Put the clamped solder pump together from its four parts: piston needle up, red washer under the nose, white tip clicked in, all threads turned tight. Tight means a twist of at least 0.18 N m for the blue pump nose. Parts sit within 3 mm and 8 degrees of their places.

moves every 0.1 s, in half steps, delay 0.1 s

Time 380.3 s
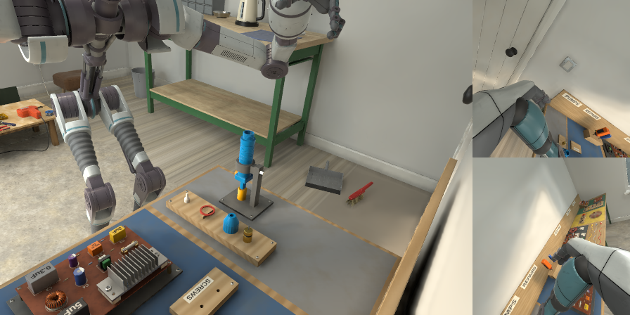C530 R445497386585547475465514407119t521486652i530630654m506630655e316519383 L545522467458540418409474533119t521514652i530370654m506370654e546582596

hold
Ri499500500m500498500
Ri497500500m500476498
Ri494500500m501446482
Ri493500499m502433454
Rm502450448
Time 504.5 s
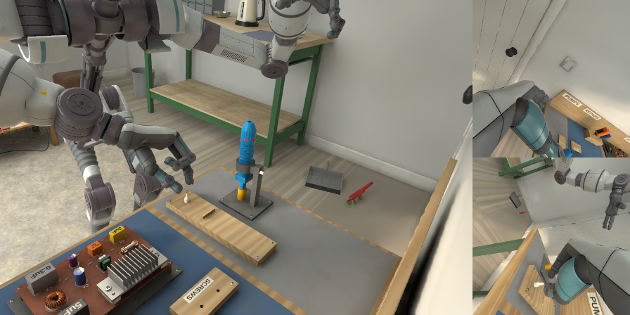C530 R478607402561570463565483574005t521540653i524576655m509554593e328525379 L545522467458540418409474533119t521514652i530370654m506370654e546581596

R502504499
R502506499
R502506499
R503506497
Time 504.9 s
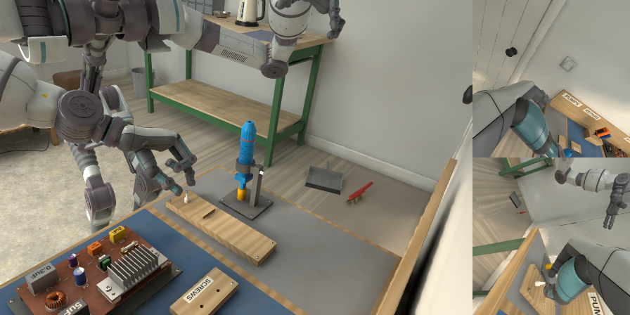C530 R479608402561570463564483574007t521539653i524577655m509555593e329526379 L545522467458540418409474533119t521514652i530370654m506370654e546581596

R503506497
R503508497
R501508498
R501506498
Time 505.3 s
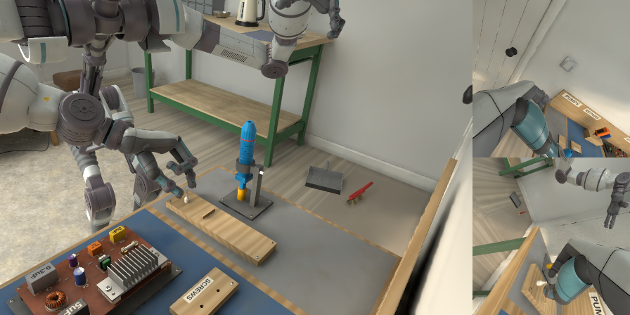C530 R479609402561570463564483574007t521539653i524577655m509555593e329527378 L545522467458540418409474533119t521514652i530370654m506370654e546581596

R504506499
R504506499
R503506497
R501506498
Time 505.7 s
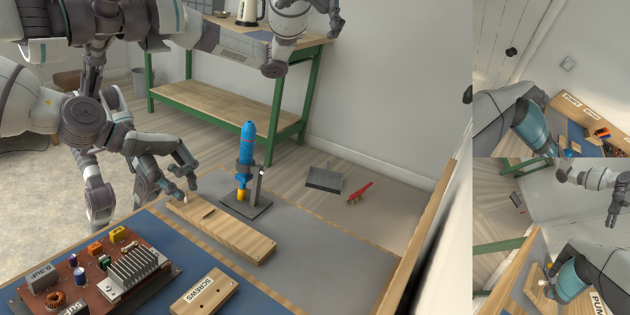C530 R480610401561570463564483574007t521539653i524577655m509555593e330528378 L545522467458540418409474533119t521514652i530370654m506370654e546581596

R502506499
R502504499
R502502499
R502502499
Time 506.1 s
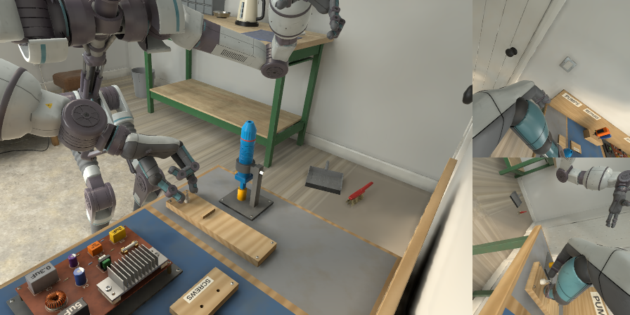C530 R480611401561570463564483574007t521539653i524577655m509555593e330529378 L545522467458540419409474533119t521514652i530370654m506370654e546581596

R502504499
hold
hold
hold
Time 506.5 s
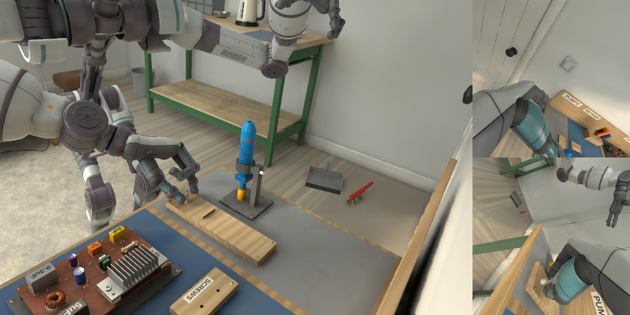C530 R481612401561570463564483574007t521539653i524577655m509555593e331530378 L545522467458540418409474533119t521514652i530370654m506370654e546581596

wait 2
Rt500503500i500498500
Rt500506500i501495500
hold
Rt500505500i501495500
Rt500505500i500495500
